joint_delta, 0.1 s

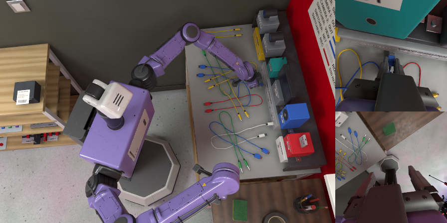R joints 139 26 66 81 90 121 -172, 490 -115 437, 0 0 -100, 0 -100 0, 94. L joints 99 71 51 84 -100 -42 63, 579 536 39, 48 20 -85, 38 -92 0, 19. Torso joints 816. Base. Camera 423 -266 1528, -17 32 -93, 95 31 -7

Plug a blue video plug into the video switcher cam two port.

L494493500489498514498491 B500500500
